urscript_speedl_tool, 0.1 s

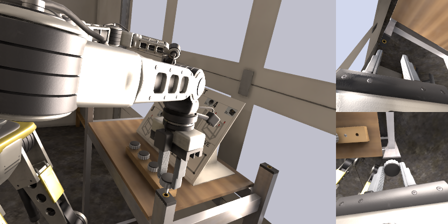R 43 284 434, -1 100 0, 65 0 -76, 37. L -5 247 1187, -20 92 34, -72 10 -68, 46. Base. Camera 421, 4 30 95, 99 -14 0

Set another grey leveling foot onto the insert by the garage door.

speedl(in_tool([0.001, 0.000, 0.030, 0.00, 0.00, 0.00]), a=5) # right
rq_move(254) # right
speedl(in_tool([0.066, 0.184, -0.137, -0.06, 0.20, -1.20]), a=5) # left
rq_move(149) # left
set_base([0.000, 0.000, 0.00])
